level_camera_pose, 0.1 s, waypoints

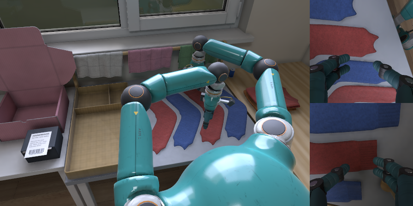R 208 665 914, 1 100 0, -55 0 83, 44, tips 0 -31 145, 12 30 147, -12 30 147. L 213 634 620, 0 100 0, -34 0 -94, 44, tips 0 31 145, 12 -30 146, -12 -30 146. Base. Camera 721, 0 65 76, 100 0 0
R552666478501600500445500583044t500500500i500500500m500500500 L553659405500600500466500406044t500500500i500500500m500500500 B500500500

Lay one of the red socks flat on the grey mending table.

R551669479501600500445501584045 L558667404498600501465500406045
